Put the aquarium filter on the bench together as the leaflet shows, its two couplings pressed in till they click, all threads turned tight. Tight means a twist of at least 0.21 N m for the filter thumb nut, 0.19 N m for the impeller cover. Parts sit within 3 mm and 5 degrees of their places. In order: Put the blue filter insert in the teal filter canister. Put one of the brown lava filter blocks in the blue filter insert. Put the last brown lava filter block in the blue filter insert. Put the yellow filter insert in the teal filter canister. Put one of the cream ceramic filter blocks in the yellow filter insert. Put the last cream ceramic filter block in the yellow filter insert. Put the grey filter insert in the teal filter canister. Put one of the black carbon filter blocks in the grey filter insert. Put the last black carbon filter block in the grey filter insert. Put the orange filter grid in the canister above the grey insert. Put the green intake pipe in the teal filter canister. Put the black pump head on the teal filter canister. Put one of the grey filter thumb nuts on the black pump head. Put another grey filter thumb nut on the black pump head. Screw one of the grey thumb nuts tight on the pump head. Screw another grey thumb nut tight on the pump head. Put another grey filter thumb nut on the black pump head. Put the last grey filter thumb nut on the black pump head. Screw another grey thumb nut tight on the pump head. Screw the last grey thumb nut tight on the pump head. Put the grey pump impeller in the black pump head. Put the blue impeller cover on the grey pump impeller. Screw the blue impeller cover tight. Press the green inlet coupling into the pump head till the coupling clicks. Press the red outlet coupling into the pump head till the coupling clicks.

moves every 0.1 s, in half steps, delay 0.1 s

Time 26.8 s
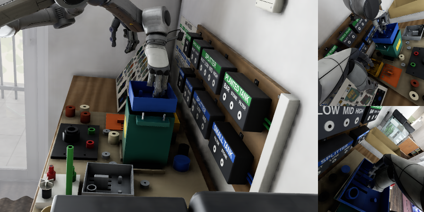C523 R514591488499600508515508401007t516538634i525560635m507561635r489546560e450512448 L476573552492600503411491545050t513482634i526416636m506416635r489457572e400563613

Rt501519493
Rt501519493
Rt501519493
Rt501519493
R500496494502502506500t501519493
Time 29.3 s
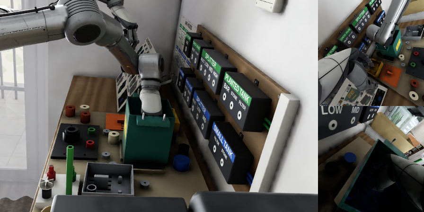C523 R515629487499600509513509401007t516538634i525560636m507561635r489546560e459534449 L476573552492600503411491545050t513482634i526416636m506416635r489457572e400563613

R500516494t501519493
R500506496t501519493e502516510
R500504496t501519493e500512510
Rt501519494m499493497
Rt501519494
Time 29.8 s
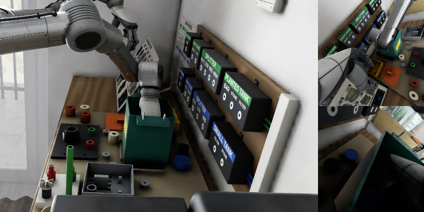C523 R515634487499600509513509401007t516537634i525560635m507561635r489546560e459538450 L476573552492600503411491545050t513482634i526416636m506416635r489457572e400563613

Rt501519494
Rt501519493
R500500498t501515495i499492497m500495498 L496502496t500502500i500498500m500498500
Rt500505499i500497499m500498499 L486524490498506502500
Rt500499500i500501500m500501500 L475548479494510506500i500499500
R500498498 L463572471492514510500
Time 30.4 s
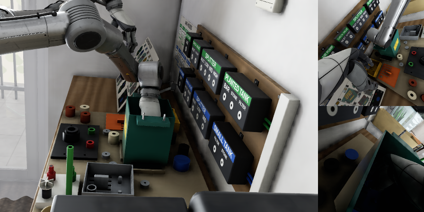C523 R515634486499600509513509401008t516536635i526561636m506561635r489546560e459538450 L474577551491600502412491547053t513484634i526414636m506414635r489457572e399564614

R500492498i499501500m500501500 L455588467492516512500
R498466496t500499500i500501500m500501500 L451594462490516514500
R496434496t500497500i500503500m500503500 L449594460490518516500
R496412498t499494500i500508500m500507500r500499503 L447594460490518516500
R496406496t500497500i500507500r500499506e486454498 L449596462492516514500
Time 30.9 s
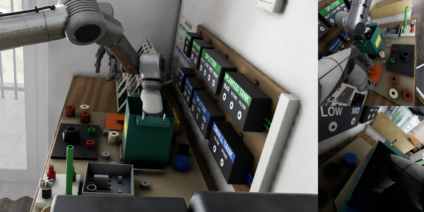C523 R515625486499600509513509401015t516533635i525564636m506564635r489546560e459533449 L461602541478598496422485561054t513484634i526414636m506414635r489457572e392576615

R498404496r500499506e484454499 L453596465492516514500
R498402496r500499506e484458495 L457594467494514514500
R498400492500498500500m501503501r500499505e484458491 L469584473496510510500
R494406486500490500500r500499504e485454484 L481570483498506506500
R489426464500468500500m501500500e486438450 L490540494
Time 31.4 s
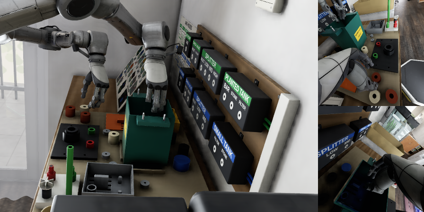C523 R515598486500600509514509401023t515531635i525570636m507570636r489544570e454518445 L450628533466594493433481572054t513484634i526414636m506414635r489457572e388592614

R482450439500446500500m500499500e485428417
R476466427500438500500
R476476427500436500500 L500496496
R476480429500436502500
R476482429500436502500
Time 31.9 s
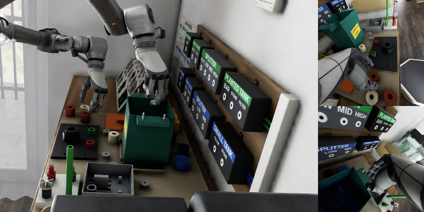C523 R510587469495600507562509422022t515531635i525570636m507569636r489544571e448499422 L450631532466594493433481572054t513484634i526414636m506414635r489457572e387595613

R476480429500436500500e474478381
R476480429500436500500e470488379
R476480427502434500500e468500373
R476480427502436500500
R476480427500436500500
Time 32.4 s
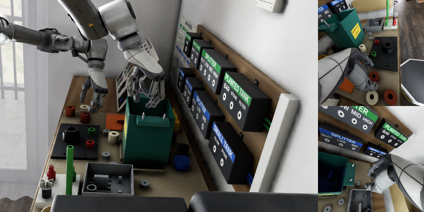C523 R504582450492600503596508474022t515531635i525570636m507569636r489544571e440493388 L450631533466594493433481572054t513484634i526414636m506414635r489457572e387594613

R476482429500436500500
R478482429502436502500
R478480429502436502500e447532406
R476480429500436500500e445530418
R476478431500436500500e450534430
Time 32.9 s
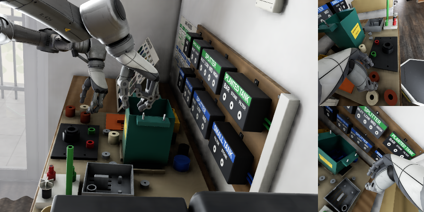C523 R498577430492600497593508535022t515531635i525570636m507569636r489544571e427501356 L450631532466594493433481572054t513484634i526414636m506414635r489457572e387595613

R480482439500444502500e464530447
R485486454500456502500
R491492476500476502500
R496496492
hold
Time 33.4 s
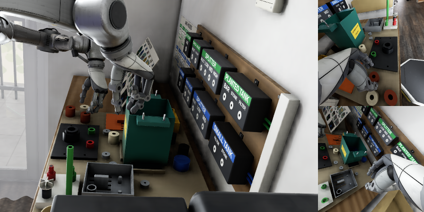C523 R495574418494600495573508568022t515531635i525570636m507569636r489544571e417508342 L450631532466594493433481572054t513484634i526414636m506414635r489457572e387594613

hold
hold
hold
L498520500t500499500
L498540500t501491499i500504499m500504499r500500499
L498546500t500498500i500502500m500501500
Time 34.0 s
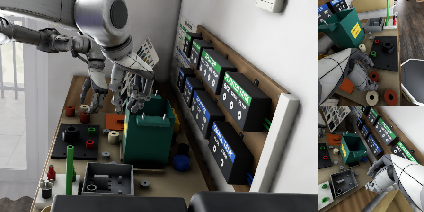C523 R495574418494600495573508568022t515531635i525570636m507569636r489544571e417508342 L450633532466594493433481572053t513484634i526414636m506414635r489457572e386595613

L498540500t500495500i500503500m500503500
L498522502t499503501i500499501m500500501
Li500499500r500500501
Li500499500
hold
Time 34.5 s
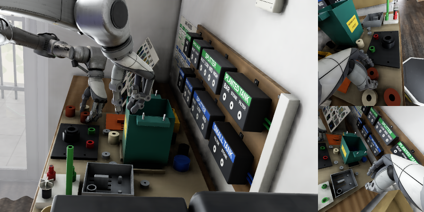C523 R495574418494600495573508568022t515531635i525570636m507569636r489544571e417508342 L450641533466594493433481572049t513481635i526416636m506416636r489457571e385600612

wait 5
Lt501495500i500504500m500504500
Lt501494500i500505500m500505500
Lt501494500i500505500m500505500
Lt501494500i500505500m500505500
Lt501495500i500505500m500505500
Lt501495500i500505500m500506500
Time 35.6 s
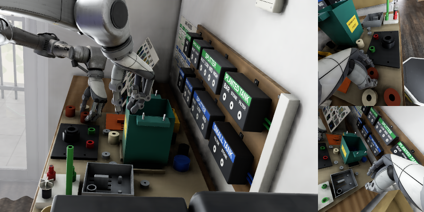C523 R495574418494600495573508568022t515531635i525570636m507569636r489544571e417508342 L450641533466594493433481572036t514475635i526423636m506422636r489457572e385600612

Lt500500499i500505500m500501500
Lt501495499i500502500m500502499
Lt501488497i499503499m500504498r500500498
Lt502482496i499505498m500507497r500500497
L498482500t501487497m500506498r500500497
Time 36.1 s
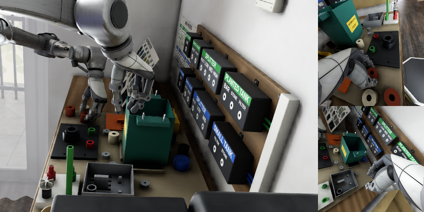C523 R495574418494600495573508568022t515531635i525570636m507569636r489544571e417508342 L450641533466594493433481572032t515473634i526426636m506425636r489457571e385600612

L498452500t501488497r500500497
L498426500t501488498r500500497
L498412500t501487497i499507499m500507498r500500497
L500406496t501486497m500508498r500499497
L508402488500498500500t501484496i499508498m500509497r500499497
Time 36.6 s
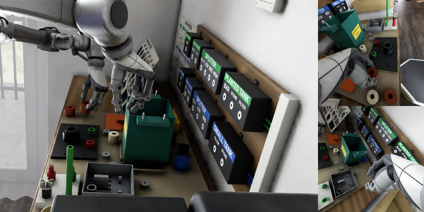C523 R495574418494600495573508568022t515531635i525570636m507569636r489544571e417508342 L450627533467594494433481572031t515472634i526426635m506425635r489457566e387592614

L521406477500494500500t501484496r500499497
L537414461500492502500t501484496r500499497
L556428444500488502500t501484496
L570442430498484500500t501484496r500499498
L574454422498482500500t501484496r500498499
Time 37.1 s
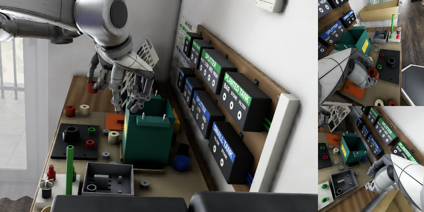C523 R495574418494600495573508568022t515531635i525570636m507569636r489544571e417508342 L458603524466594492429480567030t515472634i526426635m507425635r489455561e404581609

R496498500 L577460418500480498500t501484496r500499499
L579462416500480498500t501484496
L579462416500480498500t501484496
L579462418500480498500t501484496
L579464420498480496500t501484496
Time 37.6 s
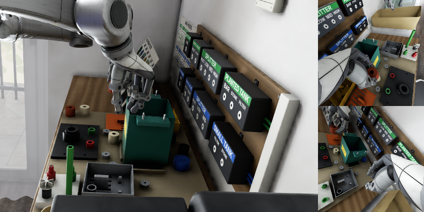C523 R495574418494600495573508568022t515531635i525570636m507569636r489544571e417508342 L481592502467593486418480554030t515472634i526426635m507425635r489453560e429576590

L579472420498480496500t501484496
L576486422500480498500t501484496
L560514438500484498500t501484496
L535548465498490496500t501484496
L514552488t501484496
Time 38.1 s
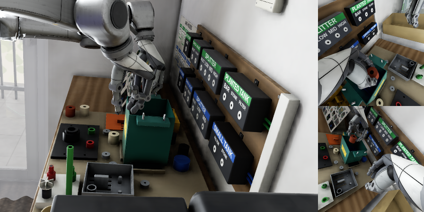C523 R495574418494600495573508568022t515531635i525570636m507569636r489544571e417508342 L502587481470593481410479539030t515472634i526426635m507425635r489453560e445570567

L502528500t501484496
Lt501484496
Lt501484496
Lt501484496
Lt500484496
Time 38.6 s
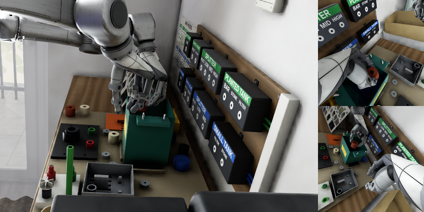C523 R494574418494600495573508568022t515531635i525570636m507569636r489544571e417508342 L504594479472594480409481537030t515472634i526426635m507425635r489453560e445575566

Lt500484496
L498500506t500484496
Lt500484496
Lt500484496
Lt500484496
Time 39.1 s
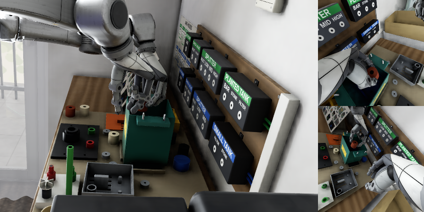C523 R495574418494600495573508568022t515531635i525570636m507569636r489544571e417508342 L504594480472594480409481537030t515472634i526426635m507425635r489453560e445575566

Lt500484496
L498502502t500484496
L498524502t500484496
L498548502t500484496
L498560502500498500500t500484496
L498564504t500484496
